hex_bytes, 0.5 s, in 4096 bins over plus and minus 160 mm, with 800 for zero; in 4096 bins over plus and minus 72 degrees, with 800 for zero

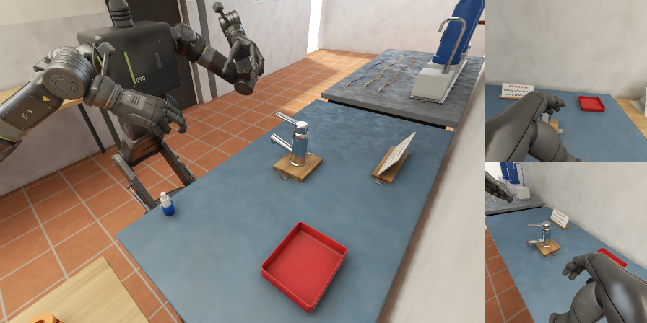R -215 284 545, 9 88 46, 98 -1 -19, 64, tips 15 7 124, 24 86 126, 6 86 125, -10 40 66, -22 39 60. L -24 225 793, -29 67 -68, -87 11 48, 96, tips 15 12 123, 21 -106 124, 4 -106 125, -13 -107 122, -28 -104 102. Base. Camera 546, -4 60 80, 100 7 0

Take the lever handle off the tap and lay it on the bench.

7FE7ED7F680080080055A80080080080080080080080080080080080080080080080D80D8038008008000008008008008008008008008008008008008008008008008CC93C800
